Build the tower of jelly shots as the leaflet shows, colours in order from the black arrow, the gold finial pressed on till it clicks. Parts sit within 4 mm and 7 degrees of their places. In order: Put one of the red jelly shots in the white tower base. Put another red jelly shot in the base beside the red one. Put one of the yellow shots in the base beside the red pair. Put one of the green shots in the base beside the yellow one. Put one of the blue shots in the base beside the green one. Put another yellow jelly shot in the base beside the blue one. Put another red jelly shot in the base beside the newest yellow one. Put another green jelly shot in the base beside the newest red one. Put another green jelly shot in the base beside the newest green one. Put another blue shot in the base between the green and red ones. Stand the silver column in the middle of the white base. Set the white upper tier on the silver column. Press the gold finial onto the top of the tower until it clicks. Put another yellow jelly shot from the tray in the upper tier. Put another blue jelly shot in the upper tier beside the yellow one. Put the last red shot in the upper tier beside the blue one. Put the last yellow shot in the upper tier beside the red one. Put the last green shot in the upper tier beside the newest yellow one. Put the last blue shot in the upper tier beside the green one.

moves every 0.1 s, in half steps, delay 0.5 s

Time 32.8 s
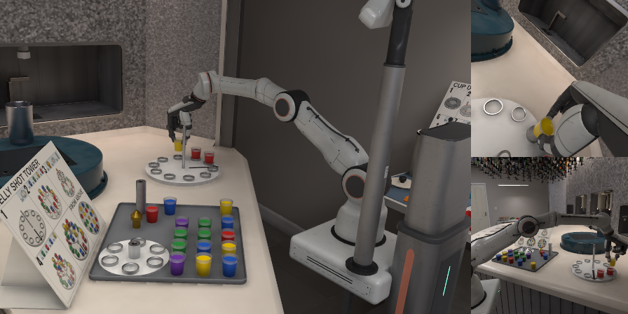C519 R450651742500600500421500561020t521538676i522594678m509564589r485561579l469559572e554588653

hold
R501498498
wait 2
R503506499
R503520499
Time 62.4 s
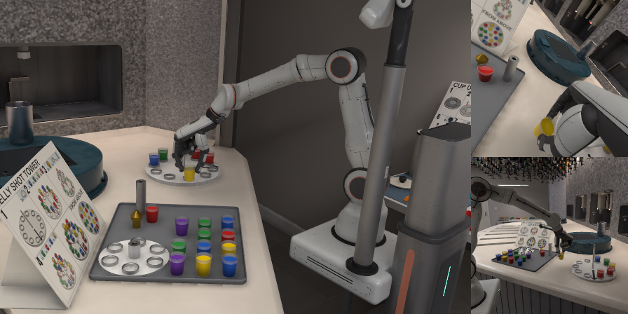C519 R465649662501600499401501513020t522537676i521593678m510564589r486561579l469559572e581549615

R437494573502510504500
R439496570502510504500
R453504555
R466512538504504505500
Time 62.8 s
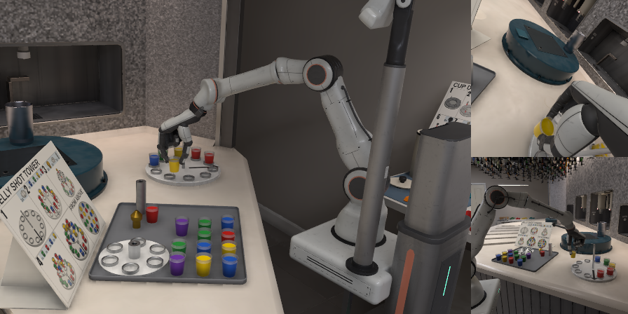C519 R449648679501600499403501523020t522537676i521593678m510564589r486561579l469559572e567558625

R484512518
R496506502503502502500
R501500498
hold
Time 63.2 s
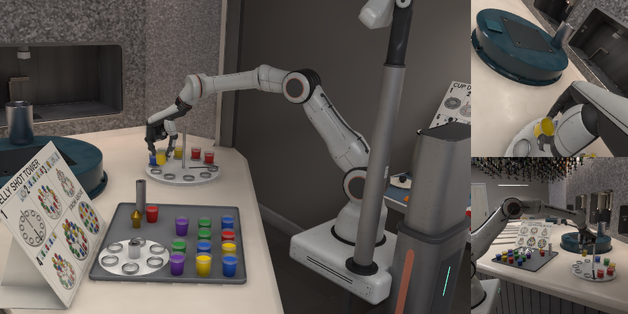C519 R436649694501600499404501529020t522537676i521593678m510564589r486561579l469559572e555571634

hold
hold
hold
hold
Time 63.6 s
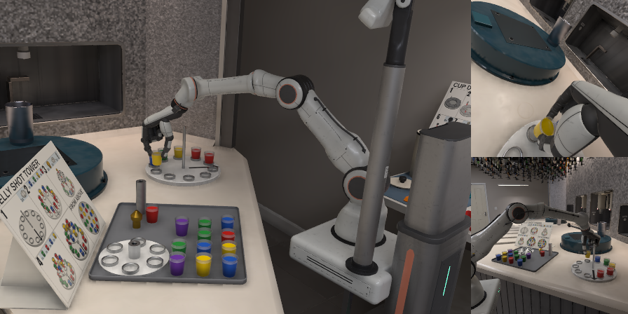C519 R434651697500600500405500531020t522537676i521593678m510564589r486561579l469559572e553573635

hold
R504498498
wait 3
R502510501
R502522501
R502530501
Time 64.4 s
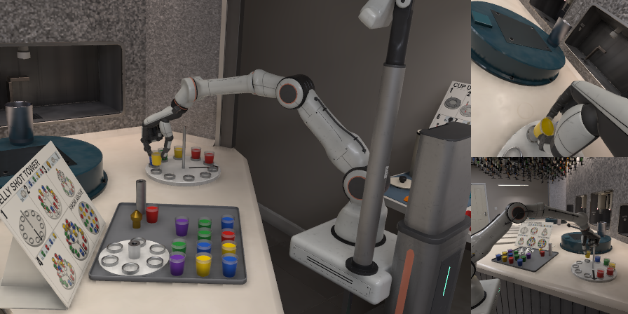C519 R434651696500600501405499531020t522537676i521593678m510564589r486561579l469559572e553573635

R503526499499500502500
R503520499
R503514499t500509498i502491498
R503508499t500503499i501497499
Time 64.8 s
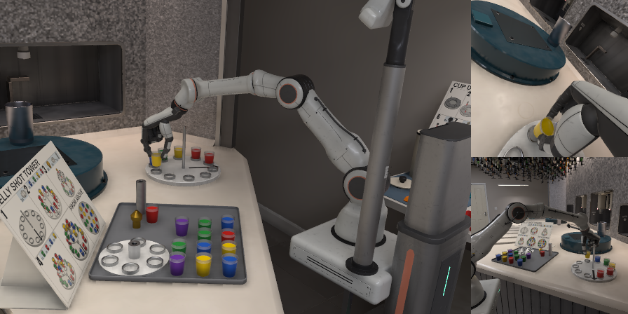C519 R434654697500600501405500531020t522537676i521593678m510564589r486561579l469559572e553573635

R503502499t500499500i500501500
Rt500499500i499501500
Rt500498500i499502500
R503492499t500498500i500502500
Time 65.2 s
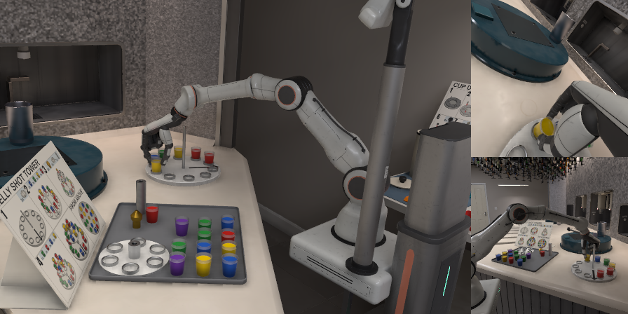C519 R434659697499600500405499531020t522537676i521593678m510564589r486561579l469559572e552574636

R503486499t500495500i500506500m500499502r500499502l500499502
R507468497500498500500t500497500m500499508
R511454490500494500500m499499508r500497508l501497507
R526454471500486500500m499500509r500498506l501498505
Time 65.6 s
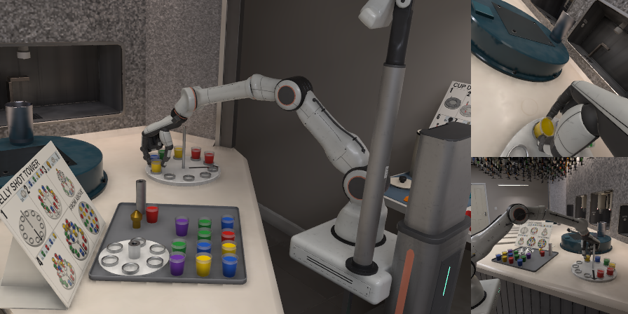C519 R434660696499600500405499531023t522535676i521596678m510564589r486561579l469559572e552574636

R541470450500474500500m500500503r500496506l502497505
R550482437500468500500m500500503r500498505l501498504
R550490432498466499500m500500503
R549496431497462498500r500500503l500500502
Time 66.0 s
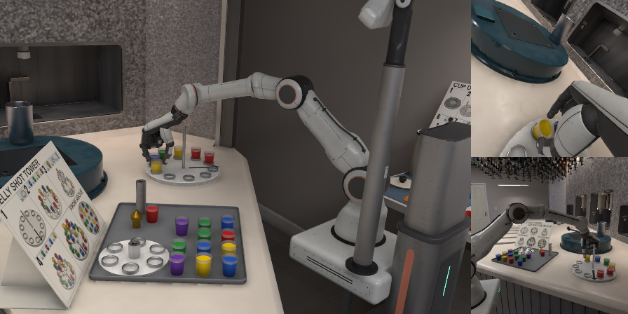C519 R434654696499600500404499529029t521531676i521601678m509562596r486559583l469557575e554572635

R546500432497462498500m500500503r500501502l500501502
R539500435497464498500m500500503r500501502
R535500434497462498500m500500503r500501502l500501502
R531500437497462498500
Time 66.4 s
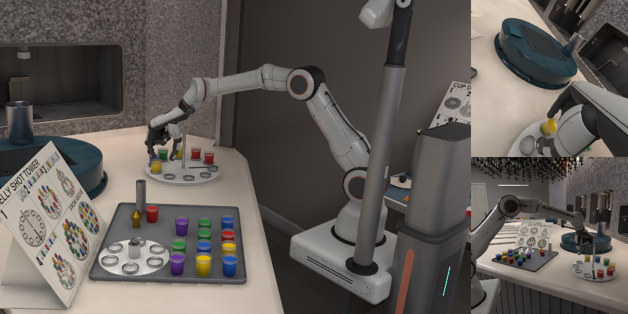C519 R444649683499600502400499507030t521531676i521602678m509562601r486556591l470554582e562563629

R527502439497462498500
R523500441497464498500
R519500441497464498500
R513500442498464499500
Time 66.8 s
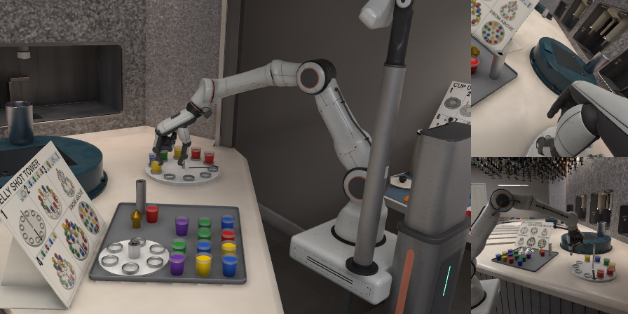C519 R452649669499600502402499478029t521531676i521602678m509561605r486557593l469555584e568558626

R510502440498462499500
R507502440497462498500
R505502439497462498500
R500500436498462499500
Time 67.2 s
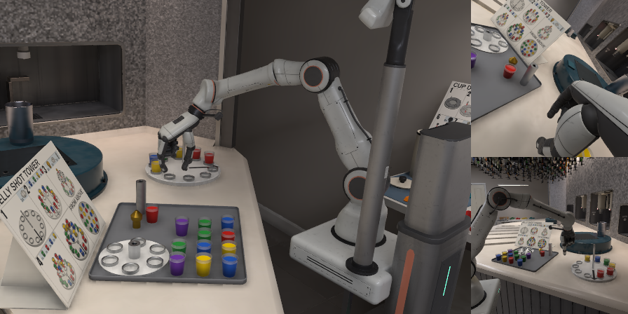C519 R457650655499600501412500452029t521531676i521602678m509561605r486557594l469556585e569556623

R495500433498464499500
R490500430498464499500
R486502425498464499500
R481500419498464499500
